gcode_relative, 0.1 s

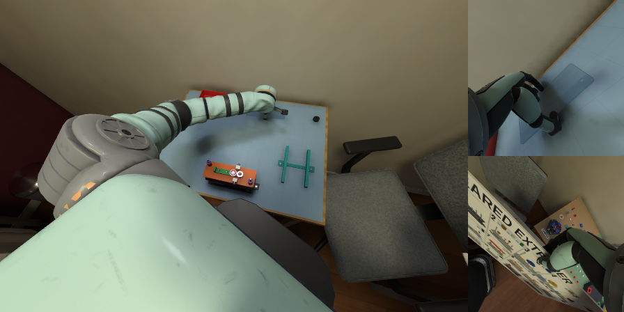R 253 -519 422, -29 41 -87, 50 -71 -50, 0, tips 13 33 103, 18 42 105, 4 43 104. L 565 288 3, 1 0 -100, -89 -46 -1, 33, tips 13 -9 92, 13 -72 93, 5 -37 56. Base. Head 39 58. Camera 106 42 608, 30 33 -89, 63 -77 -8

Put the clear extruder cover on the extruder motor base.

T2 G91 G1 X0.0 Y0.0 Z2.2 A0.0 B0.0 C0.0 S17.9
